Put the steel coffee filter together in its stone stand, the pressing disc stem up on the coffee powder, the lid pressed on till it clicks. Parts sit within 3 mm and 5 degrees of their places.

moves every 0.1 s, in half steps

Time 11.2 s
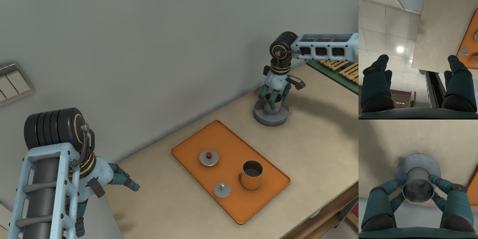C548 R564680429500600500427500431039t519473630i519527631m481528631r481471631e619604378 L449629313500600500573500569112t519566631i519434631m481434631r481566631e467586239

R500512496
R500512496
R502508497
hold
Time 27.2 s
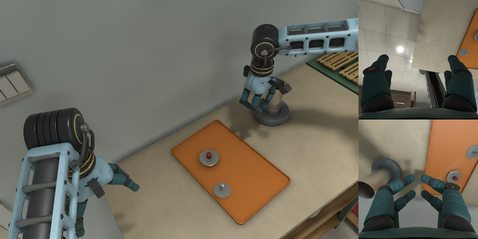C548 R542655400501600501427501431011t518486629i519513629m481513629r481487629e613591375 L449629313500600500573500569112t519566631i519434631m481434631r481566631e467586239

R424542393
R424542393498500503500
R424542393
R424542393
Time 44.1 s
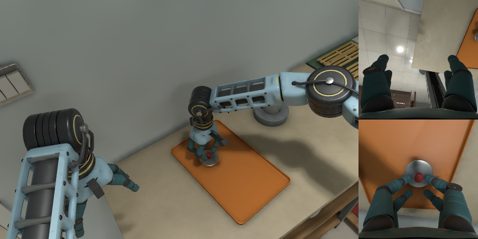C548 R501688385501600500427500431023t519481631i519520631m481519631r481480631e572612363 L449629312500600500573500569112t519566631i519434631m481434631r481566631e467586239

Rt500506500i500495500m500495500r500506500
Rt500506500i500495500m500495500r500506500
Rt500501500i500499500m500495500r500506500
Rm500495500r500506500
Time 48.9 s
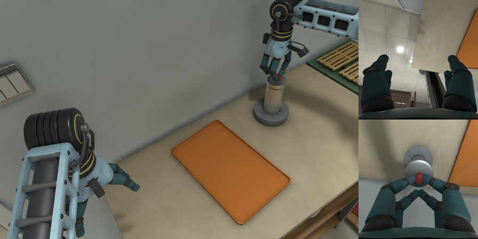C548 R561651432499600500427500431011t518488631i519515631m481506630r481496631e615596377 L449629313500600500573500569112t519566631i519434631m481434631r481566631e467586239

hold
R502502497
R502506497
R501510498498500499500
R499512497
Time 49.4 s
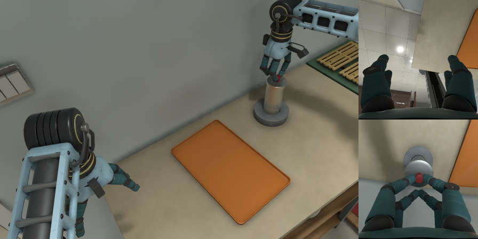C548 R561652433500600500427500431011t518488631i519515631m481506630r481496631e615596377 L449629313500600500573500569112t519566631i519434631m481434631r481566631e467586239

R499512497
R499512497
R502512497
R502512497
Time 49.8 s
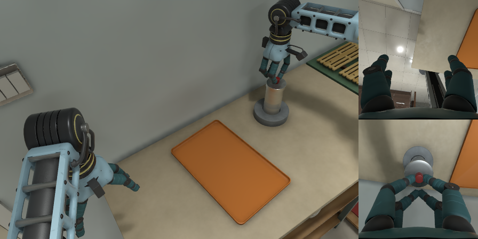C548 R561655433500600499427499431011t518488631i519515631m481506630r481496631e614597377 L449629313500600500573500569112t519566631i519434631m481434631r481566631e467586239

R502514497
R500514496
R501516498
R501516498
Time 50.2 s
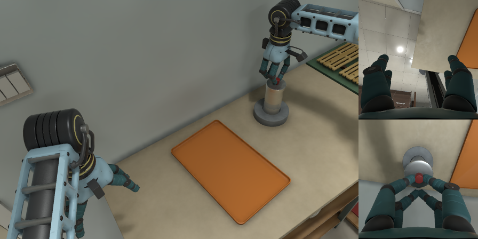C548 R561655432500600500427499431011t518488630i519515631m481506630r481496631e614597377 L449629312500600500573500569112t519566631i519434631m481434631r481566631e467586239

hold
hold
R501508498t500515494i500475488m500478487r500522487
R501504498t500505498i500491497m500492496r500508496e496494500
R501502498t500499500i500501500m500501500r500499500
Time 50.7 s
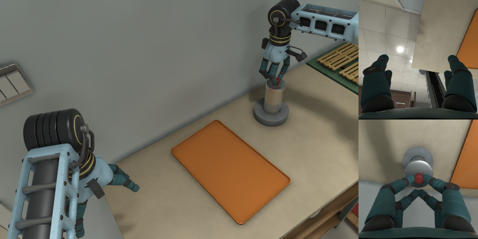C548 R561655432500600499427500431012t518487631i519515631m481506631r481495631e614597377 L449629312500600500573500569112t519566631i519434631m481434631r481566631e467586239

R503498499t500497500i500503500m500503500r500497500
R503486499t500496500i500505500m500505500r500495500
R501470498t500483500i500518500m500520500r500479500
R502448497t500477500i500525500m500526500r500472500
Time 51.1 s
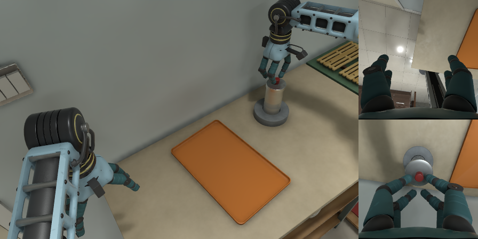C548 R561653433500600499427499431033t518477631i519525631m481517631r481484632e614596377 L449629313500600500573500569112t519566631i519434631m481434631r481566631e467586239

R500430496t500483500i500517500m500523500
R500416496i500506500
R499412497t500499500
R500424496
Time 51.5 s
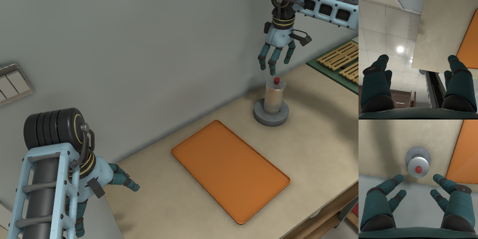C548 R561640433499600500427499431056t518464631i519536631m481535631r481465631e613592376 L449629313500600500573500569112t519566631i519434631m481434631r481566631e467586239

R502442497
R502464497501500498500
hold
hold
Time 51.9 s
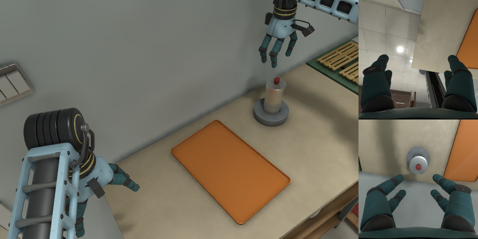C548 R561635432500600500427500431055t518465631i519536631m481535631r481465631e611590375 L449629313500600500573500569112t519566631i519434631m481434631r481566631e467586239

hold
hold
hold
hold
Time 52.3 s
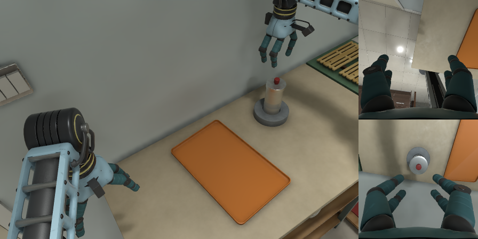C548 R561635433500600500427500431055t518465631i519536631m481535631r481465631e611590375 L449629313500600500573500569112t519566631i519434631m481434631r481566631e467586239

hold
hold
hold
hold
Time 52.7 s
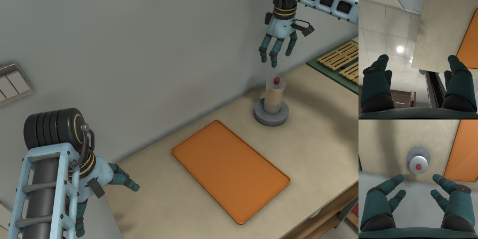C548 R561635433500600500427500431055t518465631i519536631m481535631r481465631e611590375 L449629313500600500573500569112t519566631i519434631m481434631r481566631e467586239

done
